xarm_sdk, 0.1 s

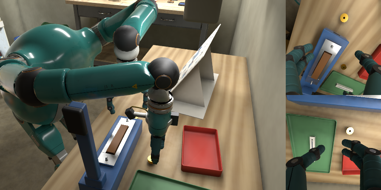R 656 -195 117, -1 1 -100, -42 91 1, 36, tips 0 -27 146, 12 26 146, -12 26 147. L 483 -84 128, 0 1 -100, 74 67 0, 91, tips 0 57 146, 12 -52 147, -12 -51 147. Base. Camera 859 -596 588, -44 71 -55, 84 54 2
right.set_servo_cartesian([655.8, -194.8, 116.8, 179.4, -0.4, -155.3])
right.set_gripper_position(243)
right.move_thumb(0.0, -27.1, 145.6)
right.move_index(11.5, 26.1, 146.2)
right.move_middle(-11.5, 26.2, 146.9)
left.set_servo_cartesian([482.8, -83.7, 127.6, 179.7, -0.3, 132.1])
left.set_gripper_position(616)
left.move_thumb(0.0, 56.8, 145.8)
left.move_index(11.5, -52.0, 146.9)
left.move_middle(-11.5, -51.4, 146.7)
base.move(0.0, 0.0, 0.0)

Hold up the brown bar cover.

right.set_servo_cartesian([669.2, -211.9, 115.4, 179.6, -0.3, -151.2])
right.set_gripper_position(247)
right.move_thumb(0.0, -28.0, 145.6)
right.move_index(11.5, 26.2, 146.2)
right.move_middle(-11.5, 27.1, 146.8)
left.set_servo_cartesian([498.9, -118.8, 128.1, 179.7, -0.3, 117.9])
left.set_gripper_position(510)
left.move_thumb(0.0, 50.3, 145.2)
left.move_index(11.5, -41.0, 141.8)
left.move_middle(-11.5, -39.3, 140.7)
base.move(-0.1, 0.1, 0.0)
